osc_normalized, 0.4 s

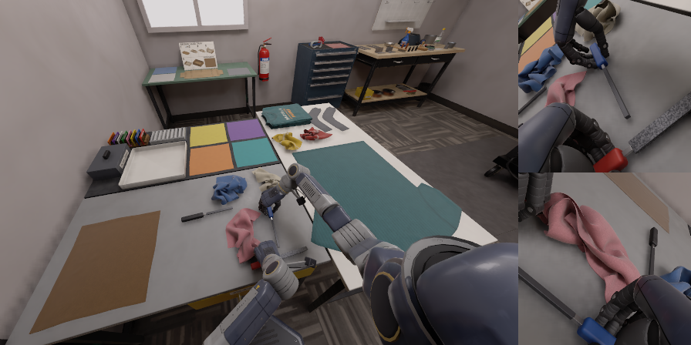R 527 -185 777, 1 -1 -100, 0 100 -1, 15, tips 16 31 124, 21 61 126, 4 61 125, -12 60 122, -28 57 109. L 329 -124 776, 0 0 -100, -100 3 0, 16, tips 16 -31 124, 21 -62 126, 4 -61 125, -13 -60 122, -28 -57 109. Base. Head -15 45. Camera 112 -23 1478, 68 -18 -71, -26 -97 0

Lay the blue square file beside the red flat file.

[-0.001, -0.003, 0.017, 0.000, 0.000, 0.000, 1.00, 0.000, -0.007, 0.004, 0.001, 0.007, 0.003, 0.004, 0.008, 0.007, 0.000, 0.000, 0.000, 0.000, 0.000, 0.000, -0.001, -0.003, 0.012, 0.000, 0.000, 0.000, 0.99, -0.002, 0.007, 0.002, -0.001, -0.007, 0.006, 0.000, 0.000, 0.000, 0.000, 0.000, 0.000, 0.000, 0.000, 0.000, 0.000, 0.000, 0.000, 0.000, 0.000]
